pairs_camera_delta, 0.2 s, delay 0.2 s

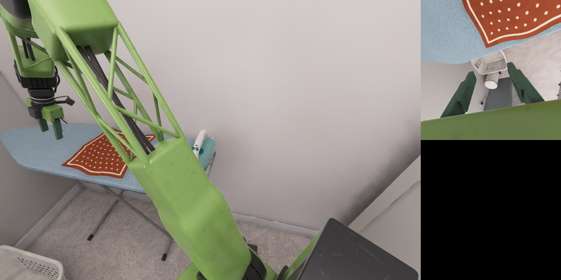R -634 -26 724, -28 78 56, 89 43 -15, 65. Base. Camera 1513, 0 -78 -63

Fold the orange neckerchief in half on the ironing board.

position x=-34 y=+4 z=-11 rotation rx=+13.0 ry=-3.3 rz=-7.4 | base forward=+0 left=+0 turn_left=+0.0
